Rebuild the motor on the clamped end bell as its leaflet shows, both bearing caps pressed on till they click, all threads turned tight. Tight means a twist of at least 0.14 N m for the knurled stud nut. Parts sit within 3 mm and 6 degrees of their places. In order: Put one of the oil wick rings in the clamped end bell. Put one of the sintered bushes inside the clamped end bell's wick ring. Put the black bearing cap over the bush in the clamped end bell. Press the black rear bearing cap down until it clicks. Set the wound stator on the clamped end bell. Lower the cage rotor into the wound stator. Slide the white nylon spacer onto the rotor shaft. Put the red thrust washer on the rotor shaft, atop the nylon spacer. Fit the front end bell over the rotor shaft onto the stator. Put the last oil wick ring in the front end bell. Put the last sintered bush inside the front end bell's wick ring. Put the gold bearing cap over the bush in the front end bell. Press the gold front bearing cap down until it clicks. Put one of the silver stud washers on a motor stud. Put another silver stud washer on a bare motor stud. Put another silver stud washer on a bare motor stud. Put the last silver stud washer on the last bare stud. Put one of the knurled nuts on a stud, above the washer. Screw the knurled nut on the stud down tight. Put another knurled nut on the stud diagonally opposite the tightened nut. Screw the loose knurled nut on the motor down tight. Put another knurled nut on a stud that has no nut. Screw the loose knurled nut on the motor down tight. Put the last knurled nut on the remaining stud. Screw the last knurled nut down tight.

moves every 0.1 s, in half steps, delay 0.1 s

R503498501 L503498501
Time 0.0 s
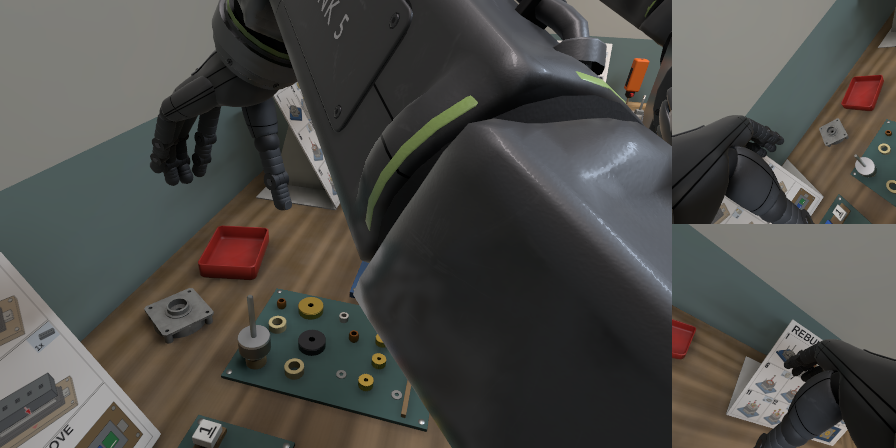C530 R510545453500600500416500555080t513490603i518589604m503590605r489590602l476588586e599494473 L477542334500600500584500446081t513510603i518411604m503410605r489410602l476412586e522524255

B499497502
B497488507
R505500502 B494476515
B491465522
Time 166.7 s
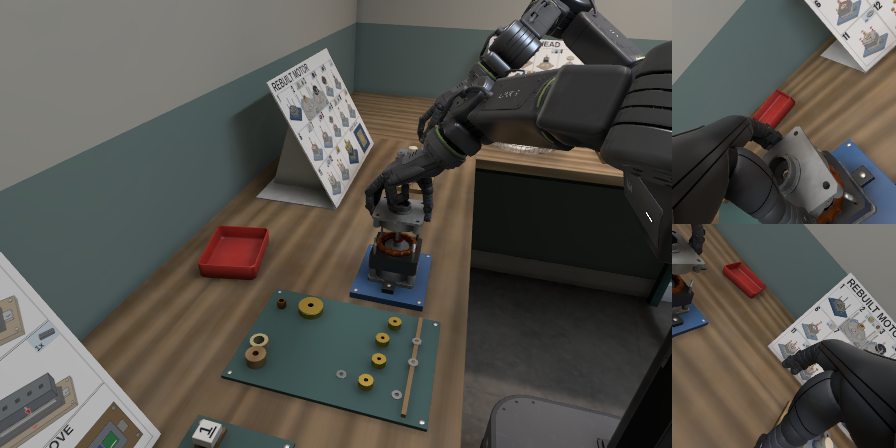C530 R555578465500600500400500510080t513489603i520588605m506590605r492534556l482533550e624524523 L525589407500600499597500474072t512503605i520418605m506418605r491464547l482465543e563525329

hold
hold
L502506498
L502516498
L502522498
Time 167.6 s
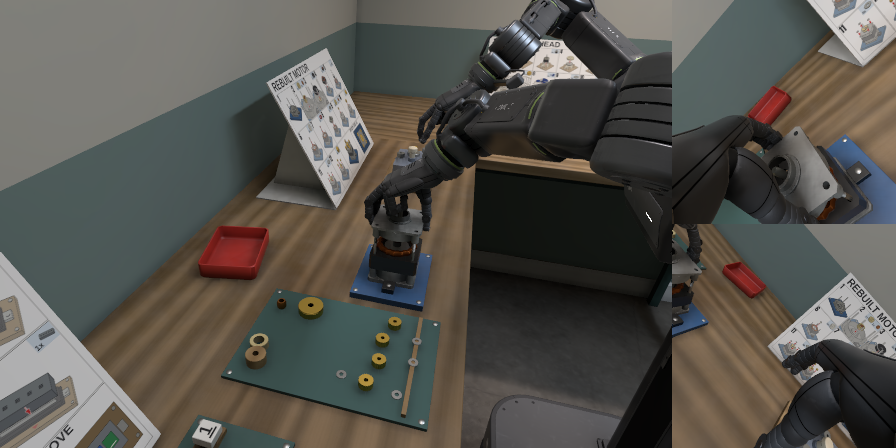C530 R555578465500600500400500510080t513489603i520588605m506590605r492534556l482533550e624524523 L525593407500600499597500474072t512503605i520418605m506418605r491464547l482465543e562527329

L502506498e497500506
L502504498t502480501i499511502e499496506
L502502500
hold
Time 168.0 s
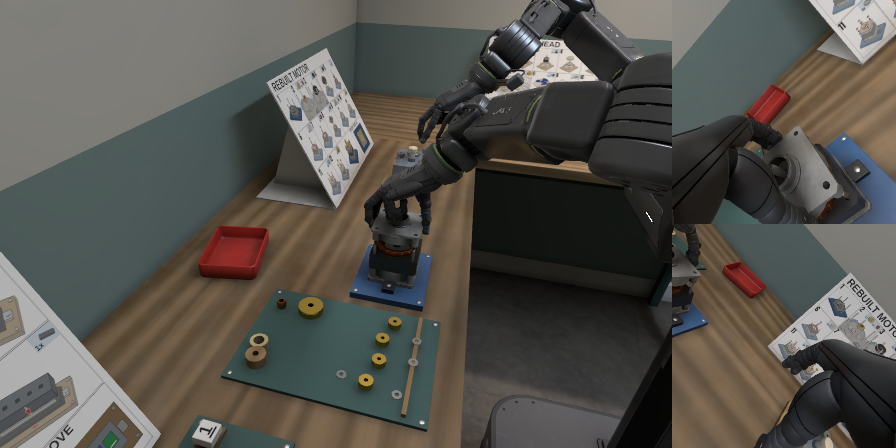C530 R555578465500600500400500510080t513489603i520588605m506590605r492534556l482533550e624524523 L525594407500600499597500474073t513503605i520417605m506418605r491464547l482465543e561527330

hold
hold
L502504500
L502510500
L502518500
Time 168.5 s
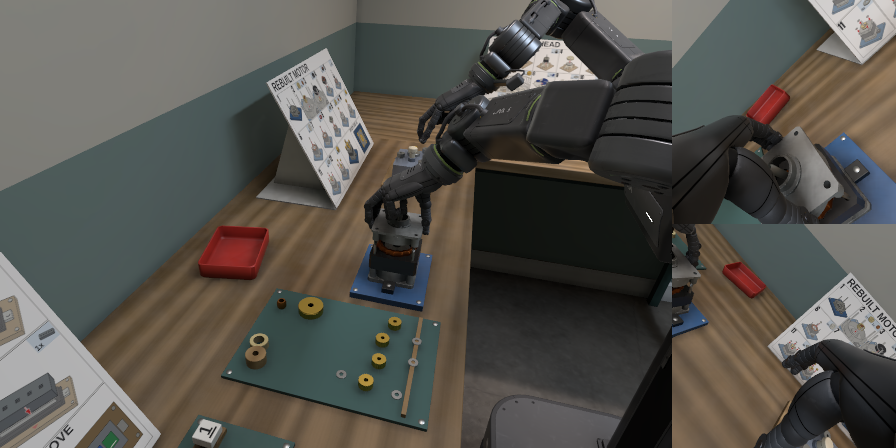C530 R555578465500600500400500510080t513489603i520588605m506590605r492534556l482533550e624524523 L525595407499600499597500474073t513503605i520417606m505418605r491464547l482465543e561527330

L502524498t500480501
L504526498
L502522498
L502516500
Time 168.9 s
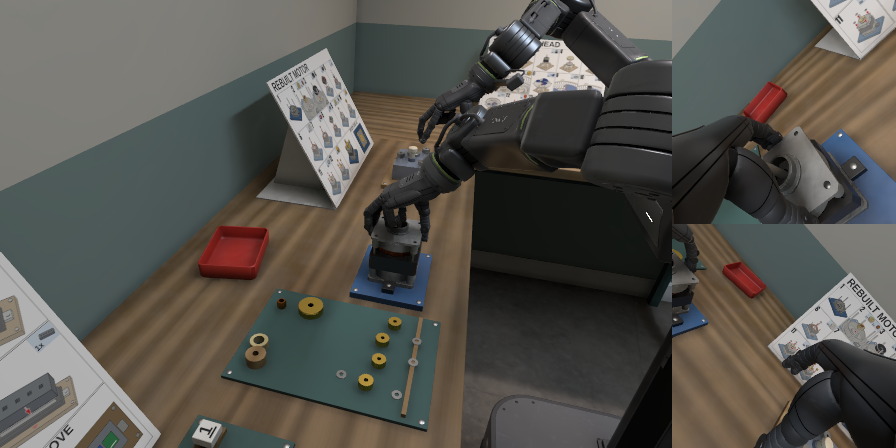C530 R555578465500600500400500510080t513489603i520588605m506590605r492534556l482533550e624524523 L525599407500600499597500474073t513503605i520417606m505418605r491464547l482465543e560529330

L502512500
hold
L502504500t499485501i499508501m500508500
Lt500495501i500503501m500503501
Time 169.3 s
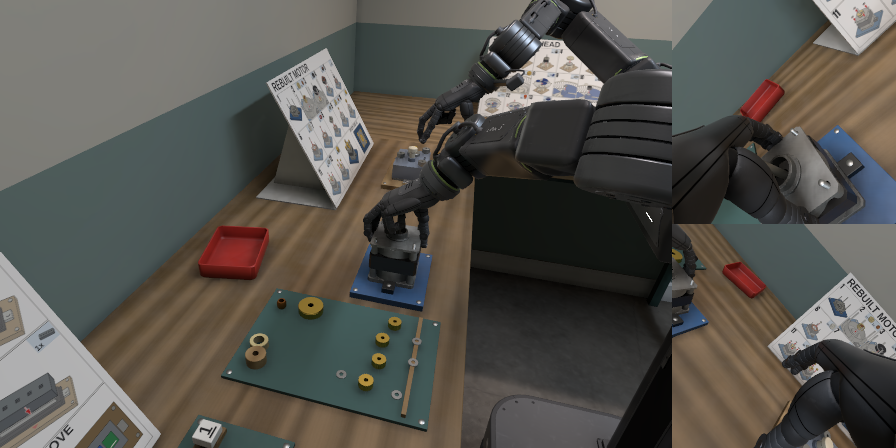C530 R555578465500600500400500510080t513489603i520588605m506590605r492534556l482533550e624524523 L525601407500600499597500474073t513503605i520417606m505418605r491464547l482465543e559530331

Lt500501500i500499500m500499500
Lt500501500i500499500m500499500
Lt500501500i500499500m500498500
Lt500501500i500499500m500498500
Lt501505499i500497500m500494500r500501501l500500501
Lt501505499i500496499r500501504l501502502
Lt500504499r500501503l500501504
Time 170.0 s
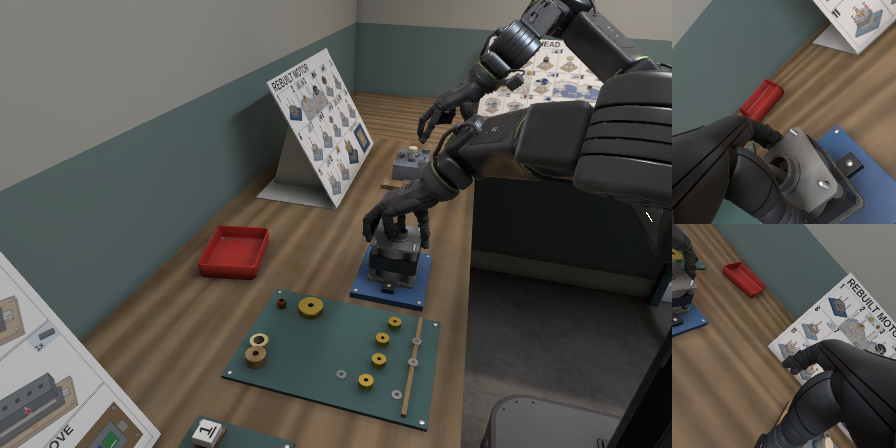C530 R555578465500600500400500510080t513489603i520588605m506590605r492534556l482533550e624524523 L525601407499600499597500474081t513507604i520413605m506414606r491464547l482465543e559530331

Li500498499r500501506l500501503
Li500499500r500501504
Lr500501504l500500503
Lr500500502
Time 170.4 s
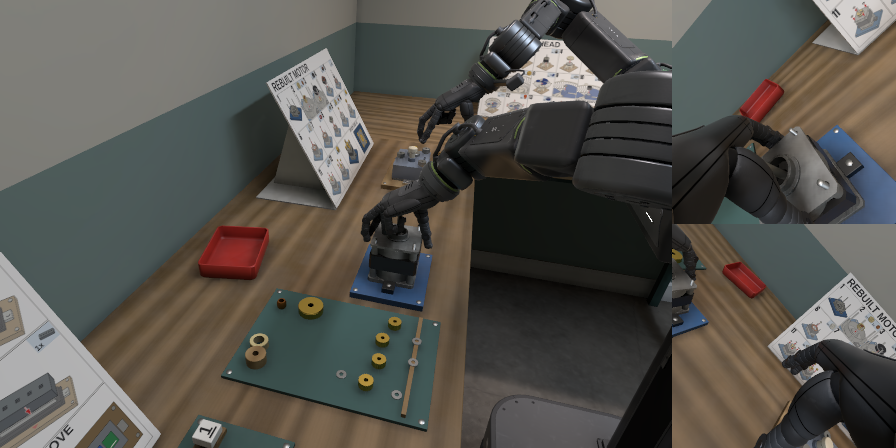C530 R555578465500600500400500510080t513489603i520588605m506590605r492534556l482533550e624524523 L525601407499600499597500474081t513511603i520411604m506411605r492466553l482467546e559530331

Li500501500
Li500501500r500500501
Ll501500501
hold
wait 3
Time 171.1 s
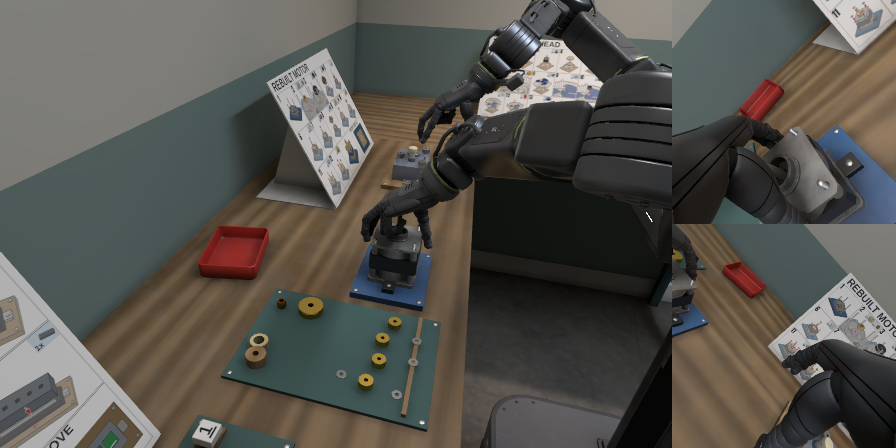C530 R555578465500600500400500510080t513489603i520588605m506590605r492534556l482533550e624524523 L525601407499600499597500474081t513511603i520411604m506411605r492466556l482467550e559530331

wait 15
L499488494
L493474489
L486458484
L482450482502502500500
L486460484
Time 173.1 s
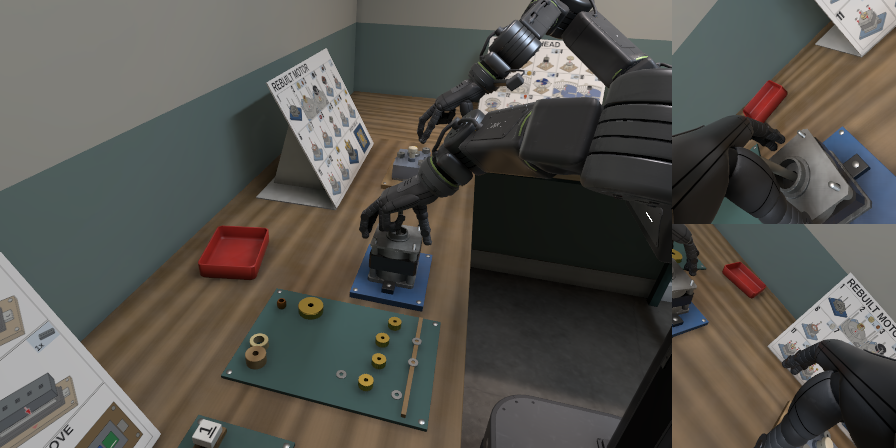C530 R555578465500600500400500510080t513489603i520588605m506590605r492534556l482533550e624524523 L524598406499600499597500474081t513511603i520411604m506411605r492466556l482467550e561529329

L491476491
hold
hold
L502498500
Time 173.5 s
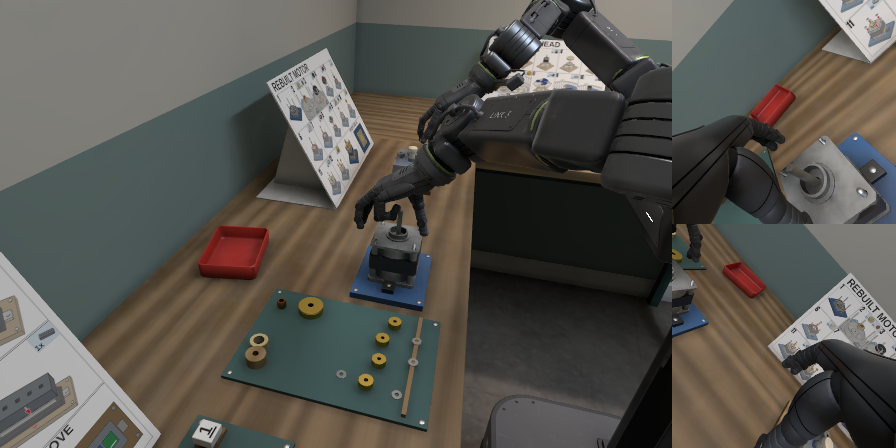C530 R555578465500600500400500510080t513489603i520588605m506590605r492534556l482533550e624524523 L522593404499600500596501473081t513511603i520411604m506410605r492466556l482467550e562528326

hold
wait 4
Li499500500m499507500
Li496500500m498530494
Li494500500m499547476
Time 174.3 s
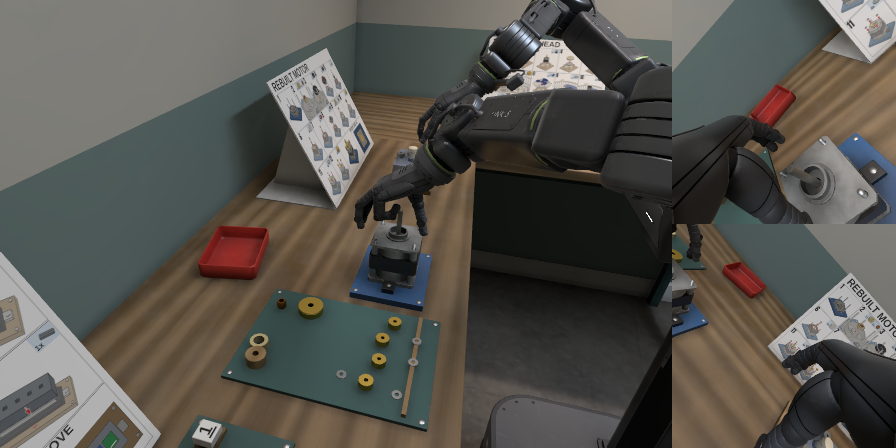C530 R555578465500600500400500510080t513489603i520588605m506590605r492534556l482533550e624524523 L522593404499600500596501473081t513511603i520411604m505414605r492466556l482467550e562528326

Li494500500m500543462
Lm502524467
hold
Lm500502494
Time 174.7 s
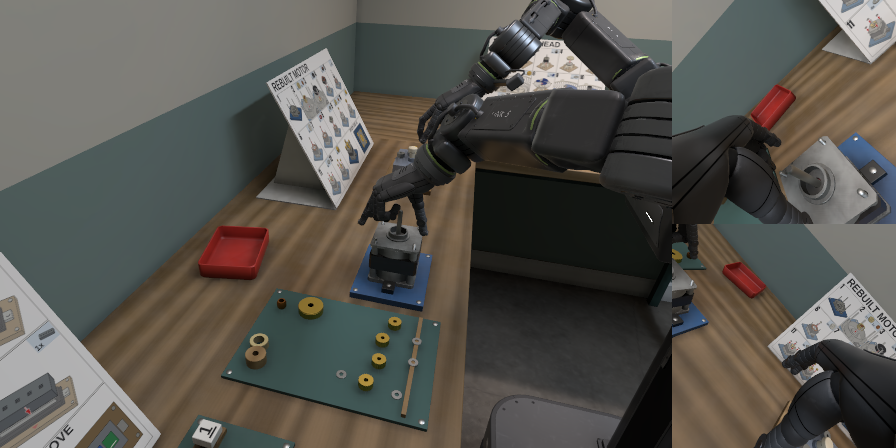C530 R555578465500600500400500510080t513489603i520588605m506590605r492534556l482533550e624524523 L522593404499600500596501473062t513511603i513411604m505463568r492466556l482467550e562528326

Lm500501495
L500496498t500492502i500503501e502494502
L497486494504502498500t500486501i500508501e507494495
L487478487506504497500t500484501i500511501
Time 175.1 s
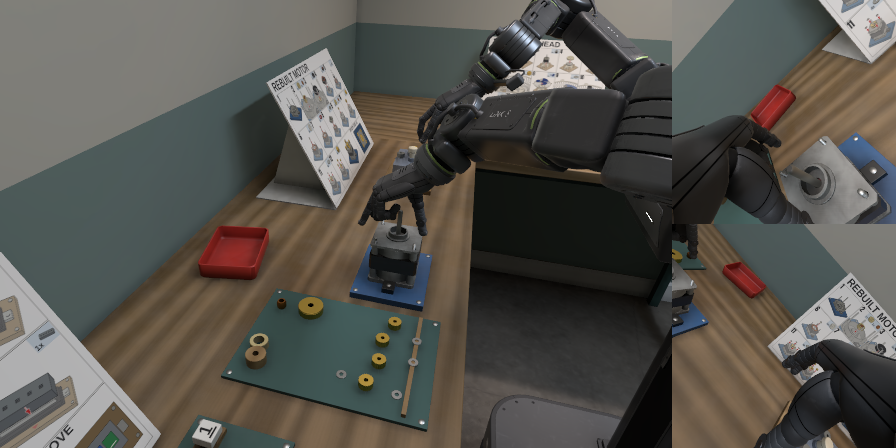C530 R555578465500600500400500510080t513489603i520588605m506590605r492534556l482533550e624524523 L522593404500600500596501473057t513508604i513413604m505464563r492466556l482467550e562528326

L471480473508506497500t500488500i500512500
L450490456508506497500t500489500i500513500
L426508436510508497500t500487500i500513500e509550453
L408524420510506497500i500513500e507564451
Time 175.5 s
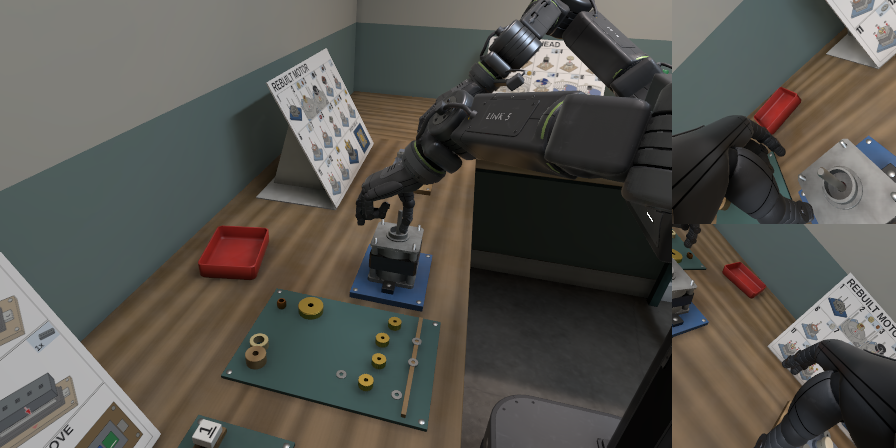C530 R555578465500600500400500510080t513489603i520588605m506590605r492534556l482533550e624523524 L516590400502600505595500470033t513491605i513428605m505464563r492466556l482467550e565529322

L397536410510506497500t500495500i500505500m500500499e505564458
L393540406510506497500t500502500m500499500e501554472
L393542406510506497500t500499500i500502500
L393544406510506499500t500495499i500508499m500500499r500500499
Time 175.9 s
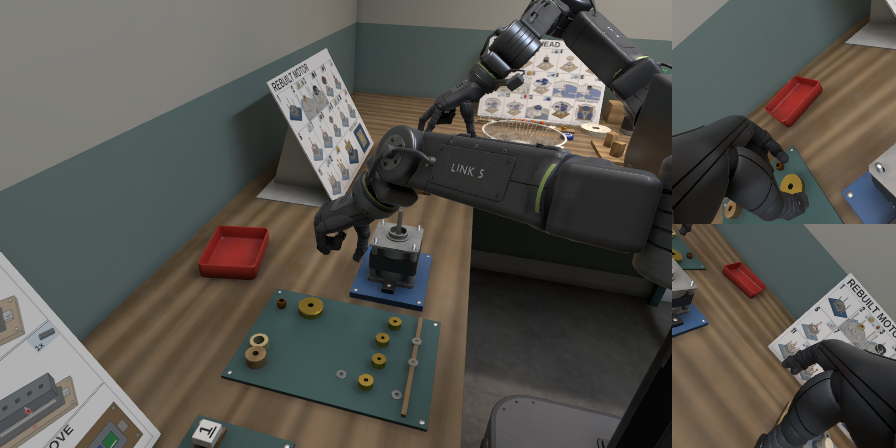C530 R555578465500600500400500510080t513489603i520588605m506590605r492534556l482533550e624523524 L499596386505599511594499466023t513485605i513436605m505463562r492466556l482467550e566539315

L393544406510506499500t500498500i500502500m500501500r500499500
L395544408510506499500t500495499i500504499r500500499
L410542422510506499500t500501500i500498500m500500501r500500501
L428540438510508499500
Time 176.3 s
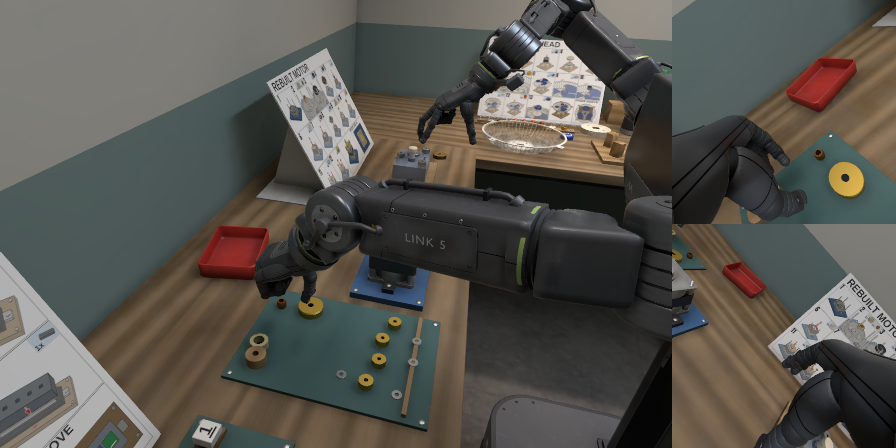C530 R555578465500600500400500510080t513489603i520588605m506590605r492534556l482533550e624523524 L482603371508598516593499463016t513481604i513441605m505464562r492466555l482467550e563547315

L452536459510508499500
L471530473508506499500i499499501
L485520488
Lr500500499
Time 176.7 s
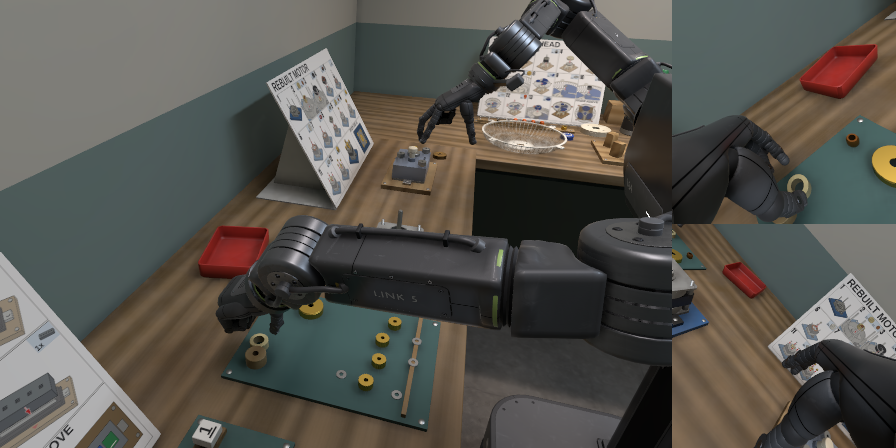C530 R554578465500600500400500510080t513489603i520588605m506590605r492534556l482533550e624523524 L473609364510597521591499459019t513482604i513439605m505464563r492466556l482467550e559555319

hold
L502498500
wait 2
L502504502
L502512502
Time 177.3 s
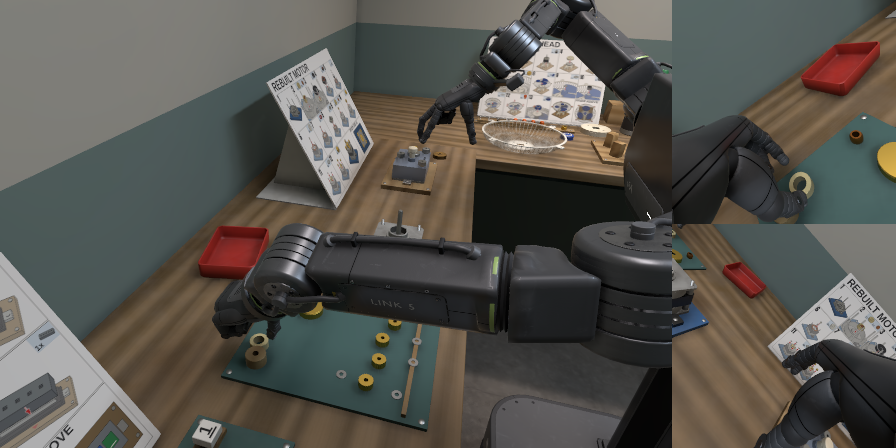C530 R555578465500600500400500510080t513489603i520588605m506590605r492534556l482533550e624523524 L473610363510597522591500458019t513482604i512439606m505464563r492466555l482467550e559556320

L502520502
L502524502
L504524502
L504520502
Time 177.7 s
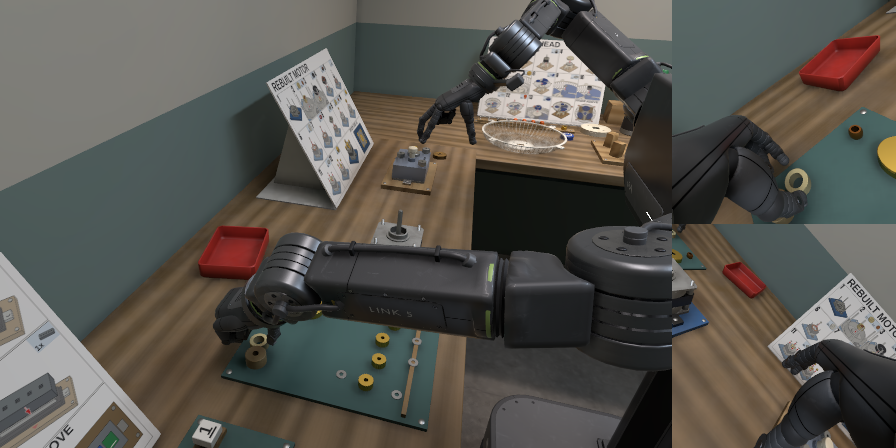C530 R555578465500600500400500510080t513489603i520588605m506590605r492534556l482533550e624523524 L472614363510597522591500458019t513482604i512439606m505464563r492466555l482467550e559558320

L504514502
hold
hold
Li500502499
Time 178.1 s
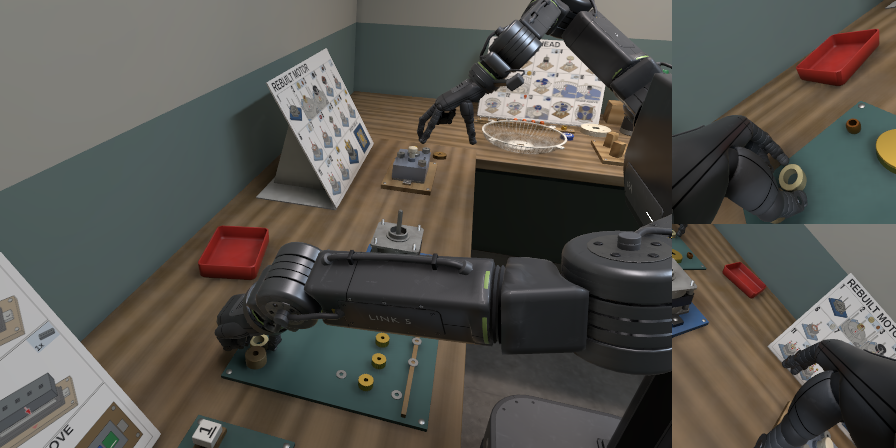C530 R555578465500600500400500510080t513489603i520588605m506590605r492534556l482533550e624523524 L473616364510597522591500458019t513482604i512439606m505464563r492466555l482467550e558559321

Lt500496501i500507500
Li500506500
Lt500496500
Lt500494500i501506500
Lt500496500i501506500
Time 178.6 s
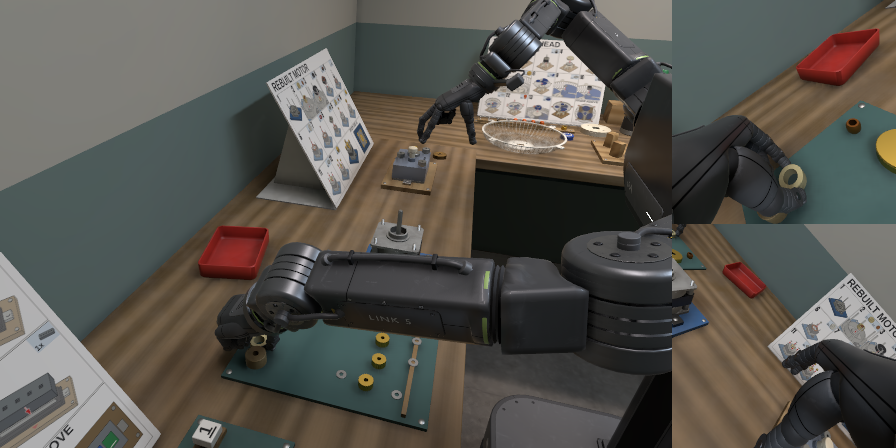C530 R555578465500600500400500510080t513489603i520588605m506590605r492534556l482533550e624523524 L473616364510597522591500458013t513479605i513444606m505464563r492466555l482467550e558559321

Lt500495499i501505499m500500499
Lt501492497i501508497m500500497r500500498l500500498
hold
Lt501489497i501510497m500500497r500500497
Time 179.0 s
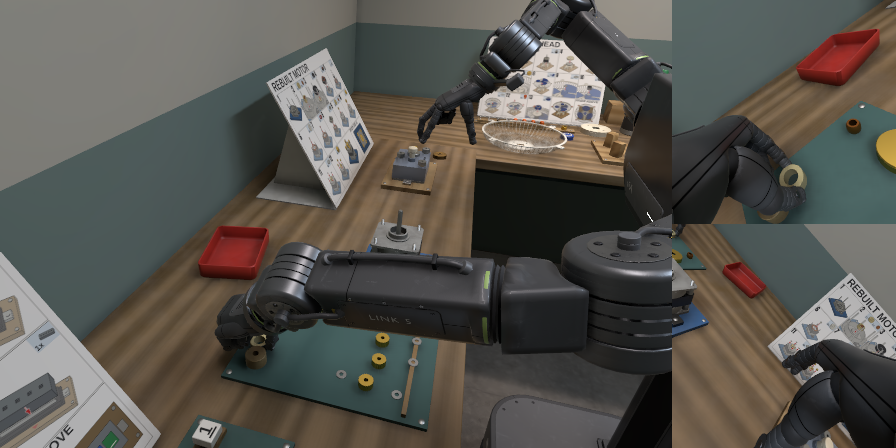C530 R555578465500600500400500510080t513489603i520588605m506590605r492534556l482533550e624523524 L473616364510597522591500458011t513478605i513446606m505463561r492466554l482467549e558559321

Lm500500497l500500498
Li501510498r500500498
hold
Lt500490498m500500497r500500498l500499498
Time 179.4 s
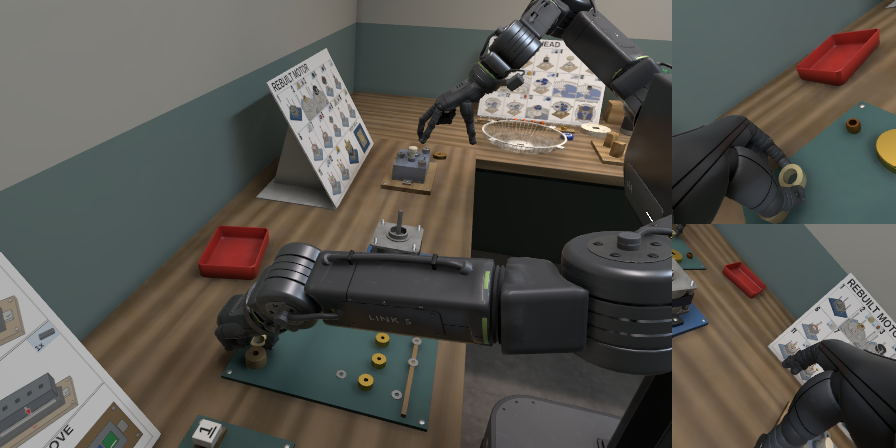C530 R555578465500600500400500510080t513489603i520588605m506590605r492534556l482533550e624523524 L473616364510597522591500458011t513478604i513445606m505463558r492466552l482467547e558559321

hold
hold
Lm500499498r500499498l500500499
hold
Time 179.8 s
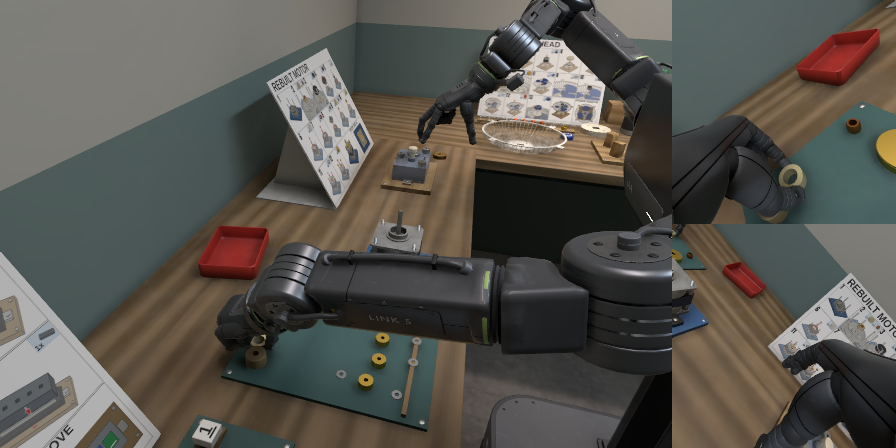C530 R555578465500600500400500510080t513489603i520588605m506590605r492534556l482533550e624523524 L473616364510597522591500459011t513478604i513446606m505463555r492466550l482466545e558559321

L502498502
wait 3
L508488505t501490498r500499499
Re498500498 L513478509502502500500e502482496
L524466517e505476488
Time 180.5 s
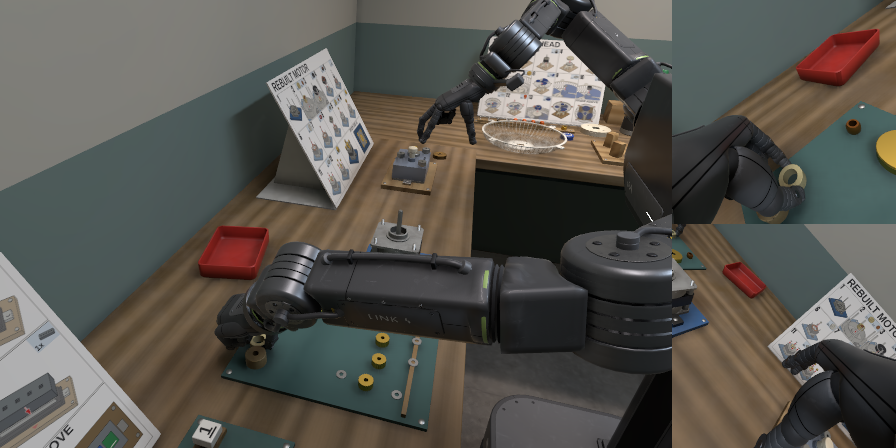C530 R555578465500600500400500510080t513489603i520588605m506590605r492534556l482533550e624523524 L473616364510597522591500459011t513478605i513446606m505462554r492465549l482466544e558559321

L537456528500504500500e514466481
L559446547
L580438563500504500500
L594432577500504500500
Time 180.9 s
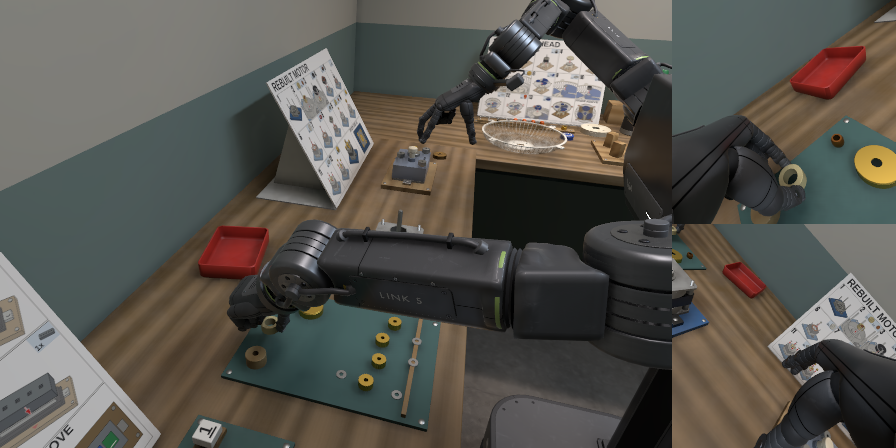C530 R555578465500600500400500510080t513489603i520588605m506590605r492534556l482533550e624523523 L478610368510597522590500457011t513478605i513446606m505462554r492465548l482466544e561554317

L602430581
L604430584500504498500e524454482
L604430584500506498500e519456490
L604430584e514456498
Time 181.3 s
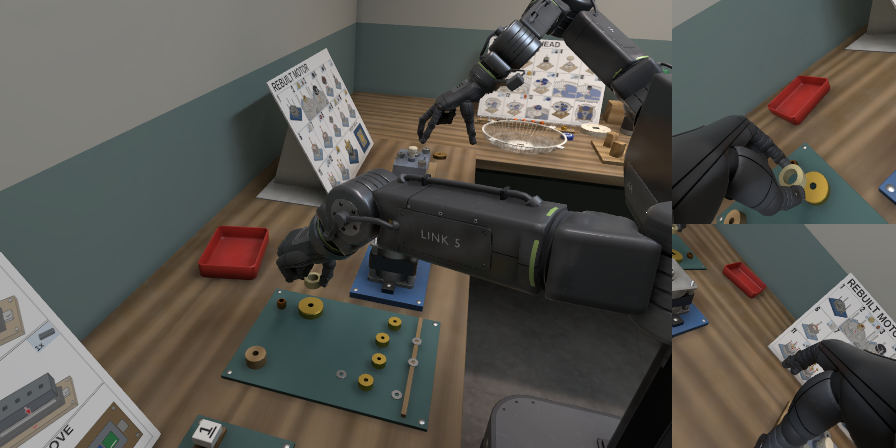C530 R555578465500600500400500510080t513489603i520588605m506590605r492534556l482533550e624523523 L493599381510597521590501456011t513478605i513446606m505462554r492465548l482466544e566546312

L604430584500506498500e510458503
L606432584e505458511
L604434584500504498500e502458514
L593442574500504500500e500460518
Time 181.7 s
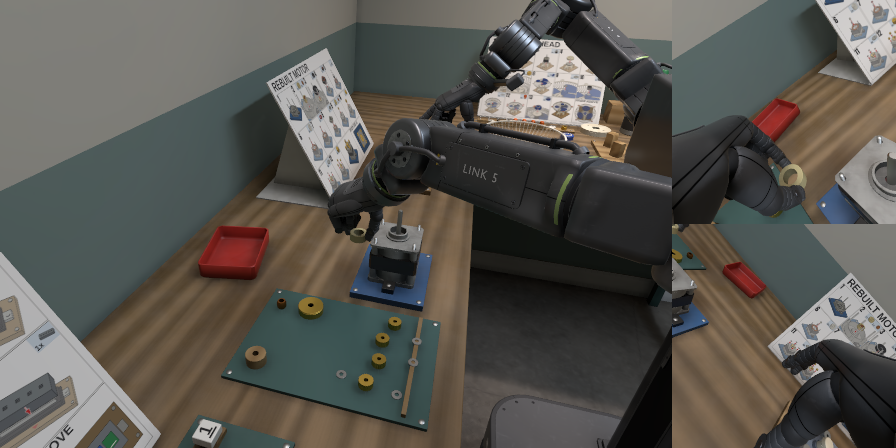C530 R555578465500600500400500510080t513489603i520588605m506590605r492534556l482533550e624523523 L510588394511597521588500453011t513478605i513446606m505462554r492465548l482466544e568539312

L576456562500506500500e496466522
L554478544
L535498528500504498500
L521512514
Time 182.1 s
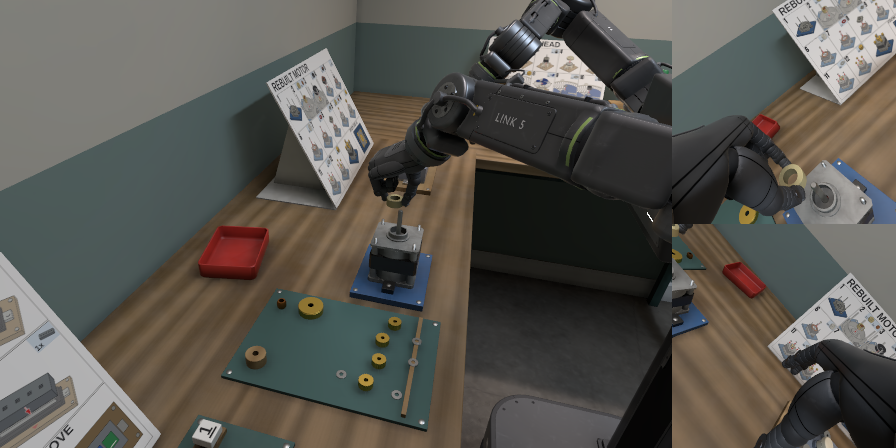C530 R555578465500600500400500510080t513489603i520588605m506590605r492534556l482533550e624523523 L523580406511597521587500451011t513478605i513446606m505462554r492465548l482466544e568533315

L510518505
L506520503
L504520500
L502524500
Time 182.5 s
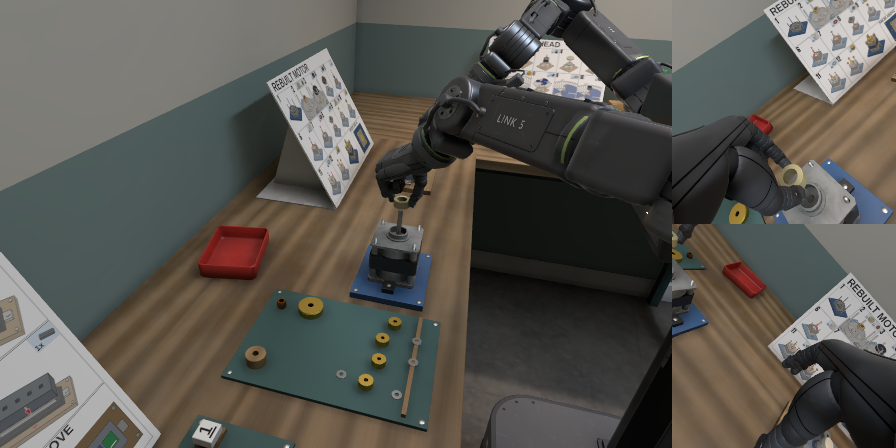C530 R555578465500600500400500510080t513489603i520588605m506590605r492534556l482533550e624523523 L525583407512597521587500451011t513478605i513446606m505462554r492465548l482466544e567534316

L502528500
L502532498
L502532498
L502528500
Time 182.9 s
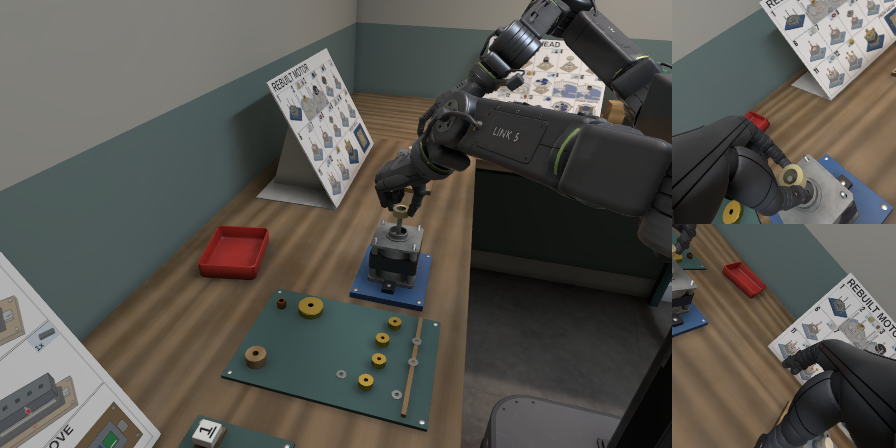C530 R555578465500600500400500510080t513489603i520588605m506590605r492534556l482533550e624523523 L525588407512597521587500451011t513478605i513446606m505462554r492465548l482466544e566536315

L502522500
hold
hold
hold
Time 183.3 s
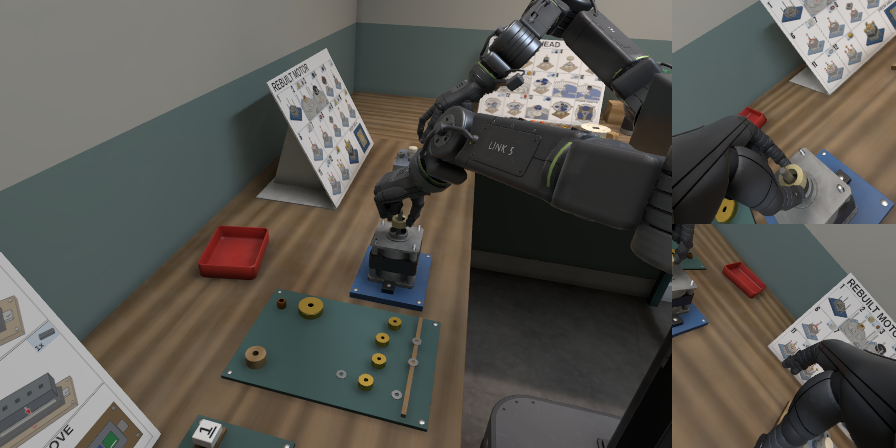C530 R555578465500600500400500510080t513489603i520588605m506590605r492534556l482533550e624523523 L525591407512597521587500450011t513478605i513446606m505462554r492465548l482466544e566537316

hold
L500504498513500493500
L498508496523500488500
L499510494526500487500
L499510494519500490500
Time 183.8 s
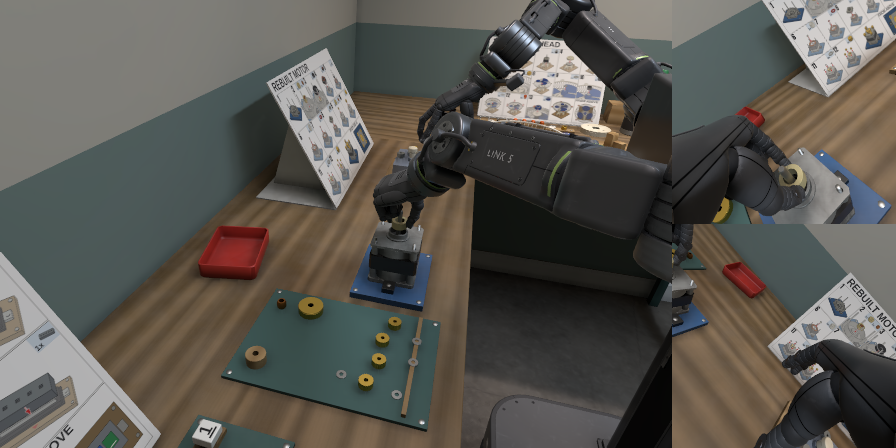C530 R555578465500600500400500510080t513489603i520588605m506590605r492534556l482533550e624523523 L525592407515595526587500450011t513478605i513446606m505462554r492465548l482466544e566539314

Li502511497
L500504496
Le500496504
L500500498498500502500
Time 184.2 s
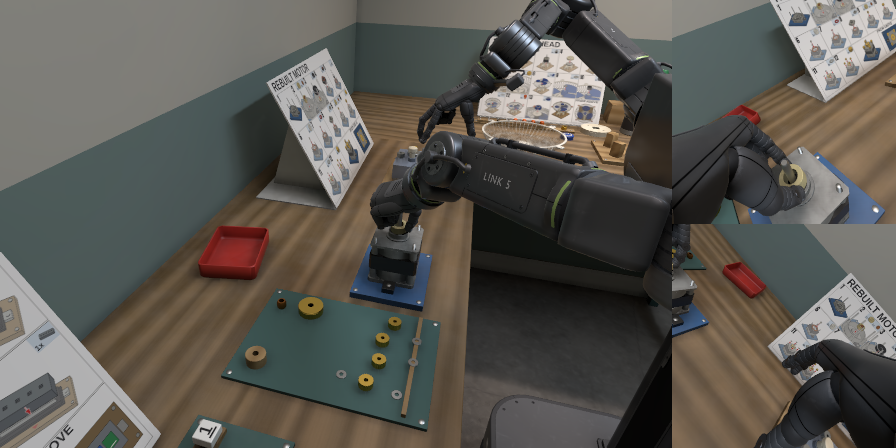C530 R555578465500600500400500510080t513489603i520588605m506590605r492534556l482533550e624523523 L524594406519592534587500450011t513478605i513446606m505462554r492465548l482466544e567542312

L504500500489500507500
L506500503483500510500
L506500505481500512500
L501498506485500510500
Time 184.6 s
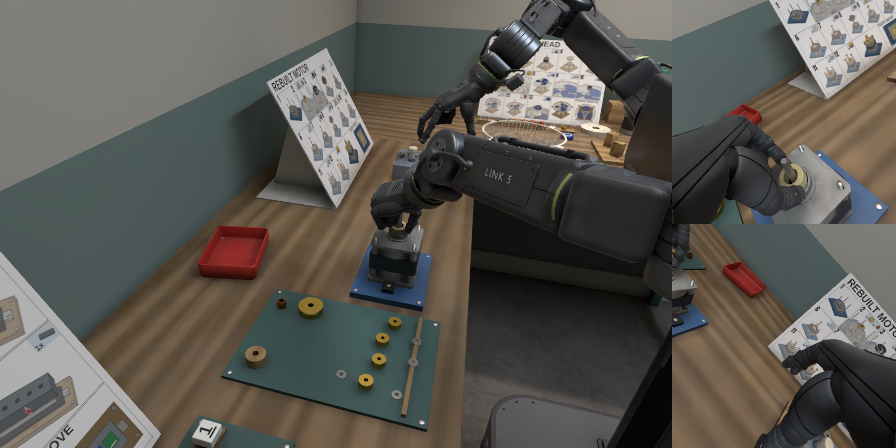C530 R555578465500600500400500510080t513489603i520588605m506590605r492534556l482533550e624523523 L525594406517594530587500450011t513478605i513446606m505462554r492465548l482466544e567540313

L501498506489500507500
L504500504492500503500
hold
L504500500498500502500
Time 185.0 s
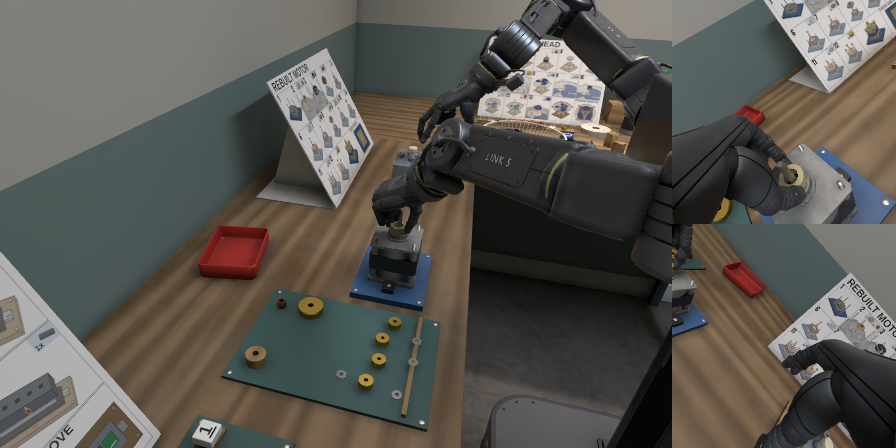C530 R555578465500600500400500510080t513489603i520588605m506590605r492534556l482533550e624523523 L524594407512597522587500450011t513478605i513446606m505462554r492465548l482466544e565538315

hold
hold
hold
hold
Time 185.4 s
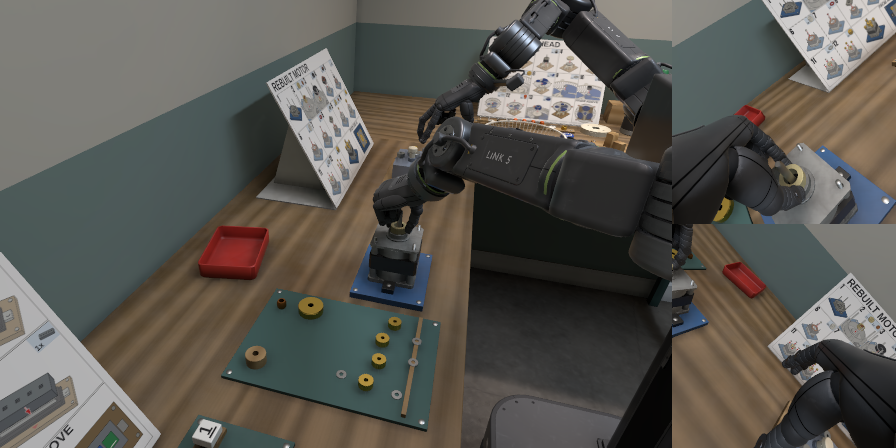C530 R555578465500600500400500510080t513489603i520588605m506590605r492534556l482533550e624523523 L525594407512597521587500450011t513478605i513446606m505462554r492465548l482466544e565538316

hold
hold
L502500498
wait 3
Lt501495499i500506498
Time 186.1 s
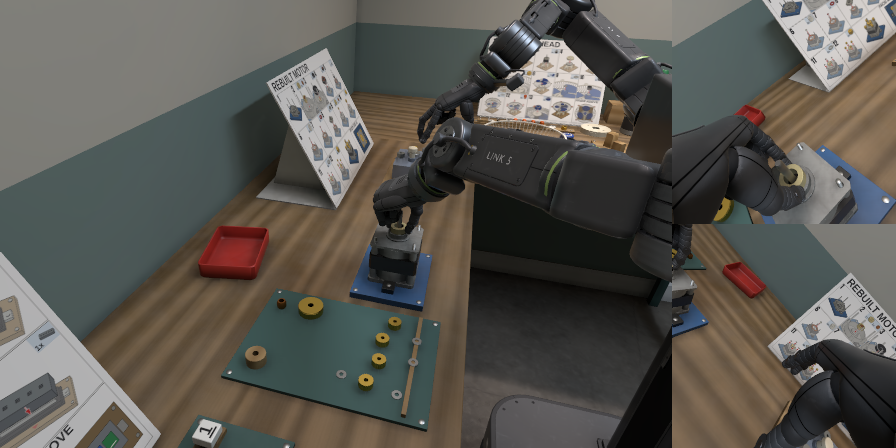C530 R555578465500600500400500510080t513489603i520588605m506590605r492534556l482533550e624523523 L525594407512597521587500450011t513478605i513446606m505462554r492465548l482466544e565538315

Lt500501500i500501500
Li500499500
Lt500501500i501498500
Lt500502500i500497500
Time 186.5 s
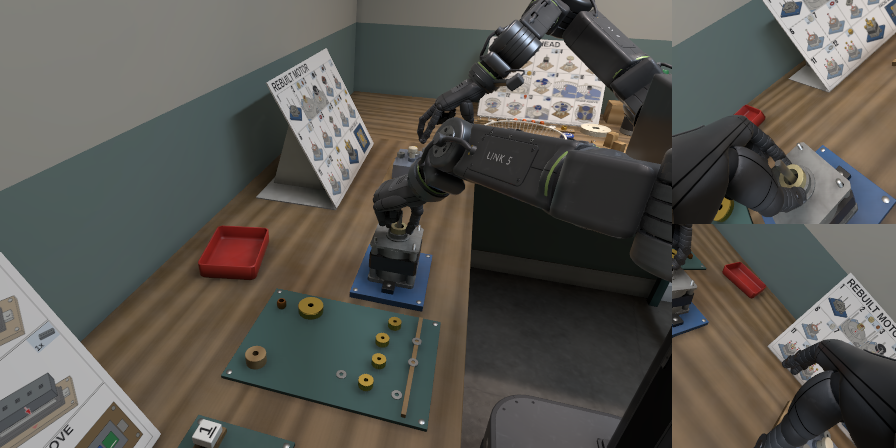C530 R555578465500600500400500510080t513489603i520588605m506590605r492534556l482533550e624523523 L525594407512597521587500450013t513479605i513445606m505462554r492465548l482466544e565538315

Lt500503500i500497500
Lt500505500i500494500m500501503r500501502l500500501
Lt500502500i500496500m500501506r500501504
Lm500501506r500501503l501502503
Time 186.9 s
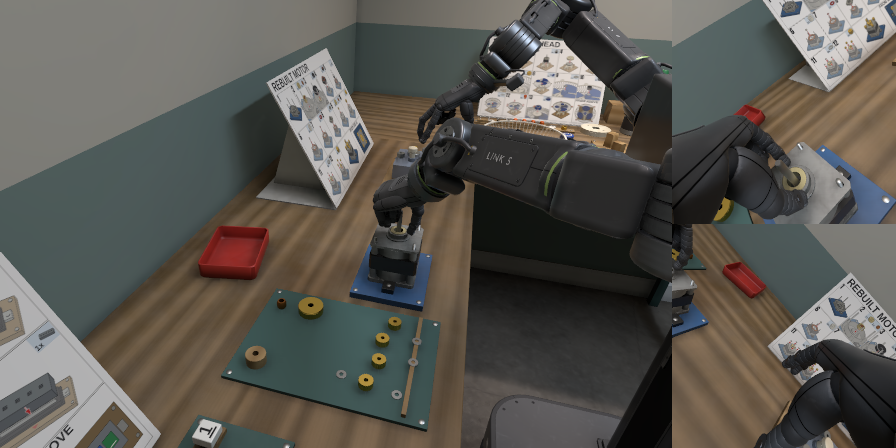C530 R555578465500600500400500510080t513489603i520588605m506590605r492534556l482533550e624523523 L525594407512597521587500450019t513483605i513440606m505463555r492465549l482466545e565538315

Li500500499m500500505l501501504
Lm500500503r500500502
Li499501500
Li499500500m500500501l500500502
Lt500499500r500500502
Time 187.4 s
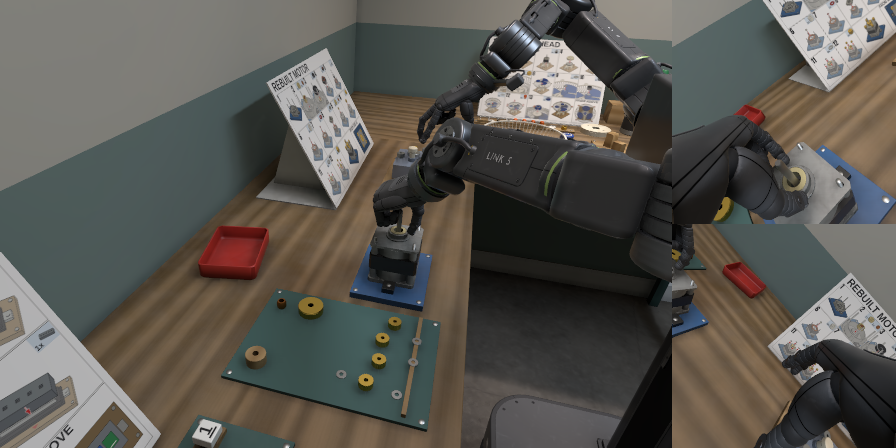C530 R555578465500600500400500510080t513489603i520588605m506590605r492534556l482533550e624523523 L525594407512597521587500450019t513483605i513439606m505464562r492466553l482467549e565538315

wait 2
L500488500r500500501
L496476498t499496500i500503500
L481470490t499495500i500505500
L462472480
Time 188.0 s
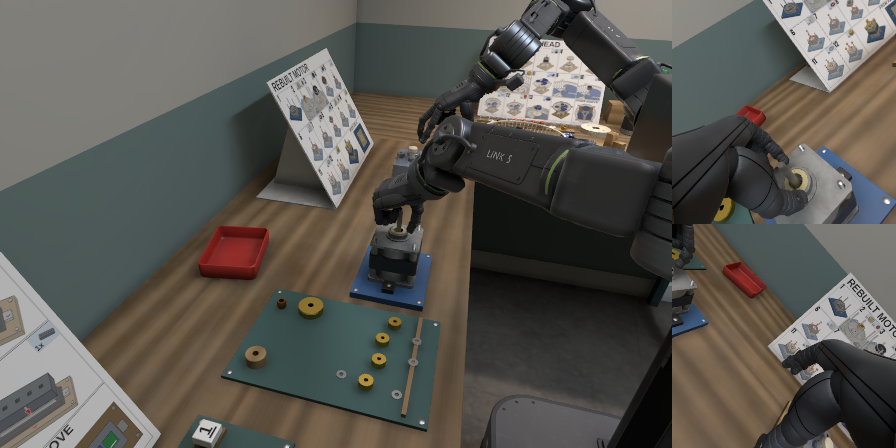C530 R555578465500600500400500510080t513489603i520588605m506590605r492534556l482533550e624523523 L524593406512597521587500450017t513481605i513439605m505464562r492466555l482467550e566538315

L433490467t500495499i500504499
L412512456t500499500i500502500e491514505
L399532451
L397542449t500501500
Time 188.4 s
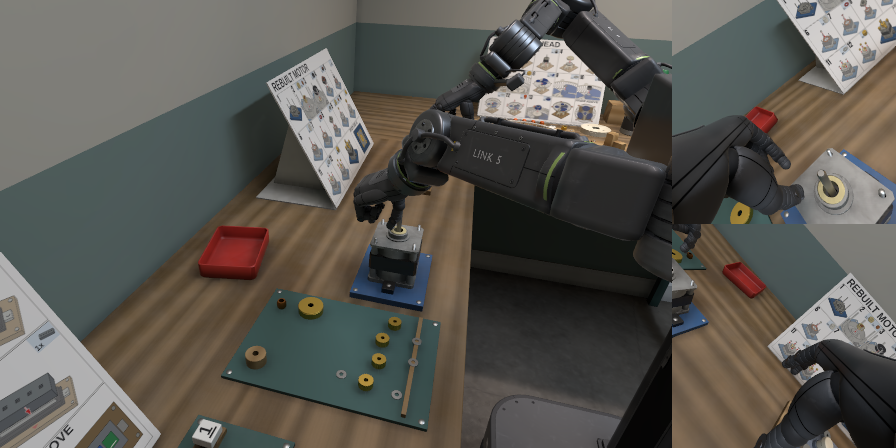C530 R555578465500600500400500510080t513489603i520588605m506590605r492534556l482533550e624523523 L515591402512597521587500450009t512476604i513444605m505464562r492466555l482467550e566538315

L395546448
L395546446
L395548446
L399550449
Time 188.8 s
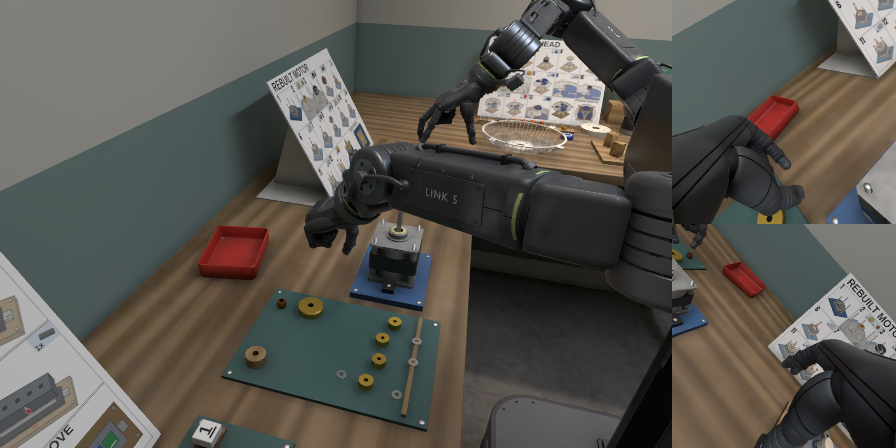C530 R555578465500600500400500510080t513489603i520588605m506590605r492534556l482533550e624523523 L497598394513597522587500450010t512477604i513444605m505464562r492466555l482467550e562544317

L414548457
L431544466
L454538477
L471532485
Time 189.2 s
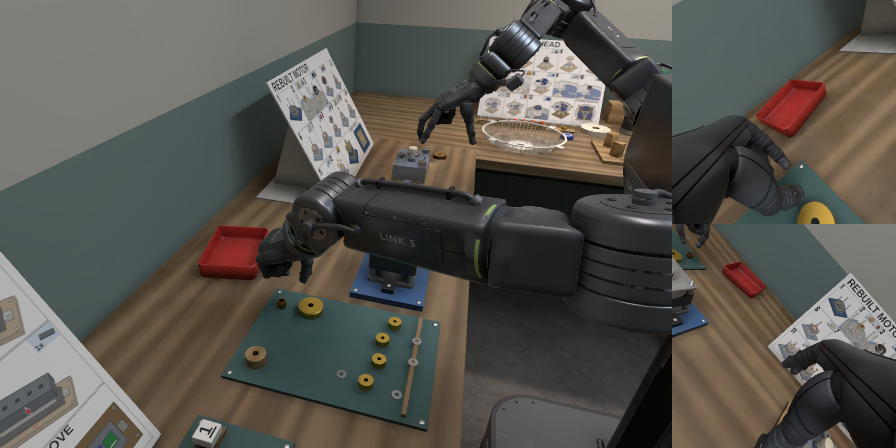C530 R554578465500600500400500510080t513489603i520588605m506590605r492534556l482533550e624523523 L482606386513597522587500450010t512477604i513444605m505464562r492466555l482467550e558551323

L487522493
hold
hold
hold
